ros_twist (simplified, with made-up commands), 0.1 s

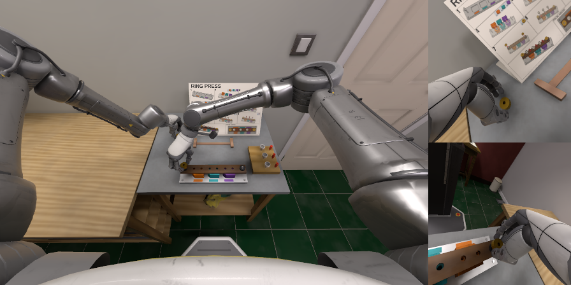R 448 128 88, 0 2 -100, -71 71 1, 20, tips 15 31 134, 26 67 135, 6 69 135, -11 47 60. L 680 202 36, 0 0 -100, -97 25 0, 40, tips 14 -22 134, 26 -79 135, 7 -79 135, -11 -44 71. Base. Head 0 50. Camera 134 2 608, 64 0 -77, 0 -100 0

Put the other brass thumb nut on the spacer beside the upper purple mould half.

right_twist: {linear: {x: 0.001, y: 0.002, z: -0.018}, angular: {x: 0.04, y: 0.00, z: 0.01}}
right_gripper: {position: 0.006}
right_thumb: {thumb_x: 0.000, thumb_y: 0.000, thumb_z: 0.000}
right_index: {index_x: 0.000, index_y: 0.000, index_z: 0.000}
right_middle: {middle_x: 0.000, middle_y: 0.000, middle_z: 0.000}
right_ring: {ring_x: 0.000, ring_y: 0.000, ring_z: 0.000}
left_twist: {linear: {x: 0.000, y: 0.000, z: 0.000}, angular: {x: 0.00, y: 0.00, z: 0.00}}
left_gripper: {position: 0.040}
left_thumb: {thumb_x: 0.000, thumb_y: 0.000, thumb_z: 0.000}
left_index: {index_x: 0.000, index_y: 0.000, index_z: 0.000}
left_middle: {middle_x: 0.000, middle_y: 0.000, middle_z: 0.000}
left_ring: {ring_x: 0.000, ring_y: 0.000, ring_z: 0.000}
cmd_vel: {linear: {x: 0.000, y: 0.000}, angular: {z: 0.00}}
head: {pan: 0.00, tilt: 0.00}
